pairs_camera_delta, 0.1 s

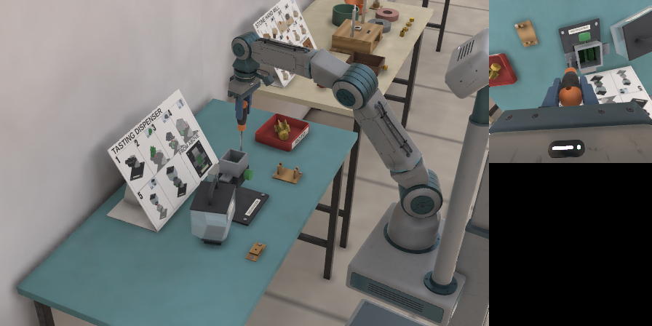R -4 -155 1990, -5 81 58, -55 47 -70, 32. Base. Camera 2092, 0 -82 -57

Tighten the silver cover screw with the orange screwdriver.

position x=+1 y=-1 z=+2 rotation rx=+0.6 ry=-24.7 rz=-16.7 grip=-9 | base forward=+0 left=+0 turn_left=+0.0
